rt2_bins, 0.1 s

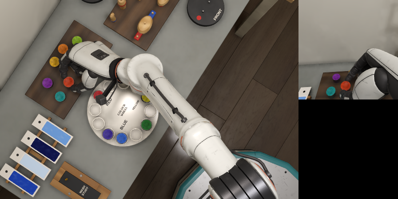R 824 43 65, 10 58 -81, 99 -14 3, 11, tips 21 44 177, 22 90 178, 9 61 96, -14 58 86, -30 58 77. Base. Camera 559 -19 1357, 5 -4 -100, -72 -70 0

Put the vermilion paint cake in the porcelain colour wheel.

0 119 120 129 128 128 116 255 128 128 128 128 128 128 128 128 128 128 128 128 128 128 128 128 128 128
